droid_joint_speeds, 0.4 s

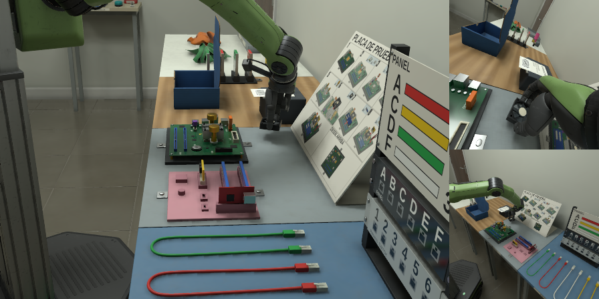R joints -51 113 75 45 82, 447 -483 846, -6 7 -100, 74 67 0, 45, tips 15 17 124, 24 76 125, 7 76 125, -10 42 57. Torso joints 615. Base. Camera -350 -1394 1273, 54 75 -39, 82 -57 2

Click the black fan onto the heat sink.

[0.03, 0.01, -0.04, 0.08, 0.02, 0.69, 0.002, 0.002, 0.002, 0.000, 0.000, 0.000, 0.000, 0.000, 0.000, 0.000, 0.000, 0.000, 0.100, 0.000, 0.000, 0.000]
